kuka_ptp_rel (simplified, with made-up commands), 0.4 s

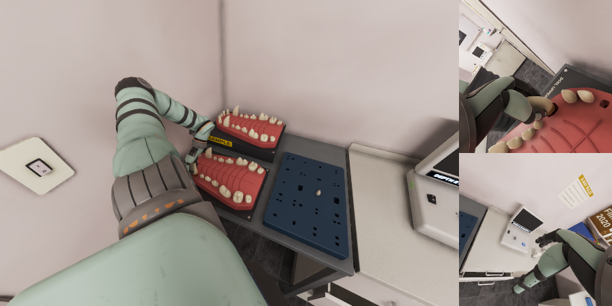R joints 142 64 -92 80 -108 112 -171, 429 -172 624, 0 0 -100, 100 0 0, 81, tips 13 -10 103, 18 89 104, 3 90 105. L joints 7 101 -54 91 -92 95 -15, 144 567 50, 0 0 -100, 88 48 0, 16, tips 13 -25 104, 20 -55 105, 6 -54 105. Torso joints 442. Base. Head 58 44. Camera 35 72 608, 38 62 -69, 85 -52 0

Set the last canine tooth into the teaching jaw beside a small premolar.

R: PTP_REL {A1 0.01, A2 -0.05, A3 0.00, A4 -0.03, A5 0.00, A6 0.01, A7 0.01}
L: PTP_REL {A1 0.03, A2 -3.53, A3 -0.67, A4 -2.57, A5 -1.66, A6 -0.93, A7 0.38}
L: GRIP(1.7)
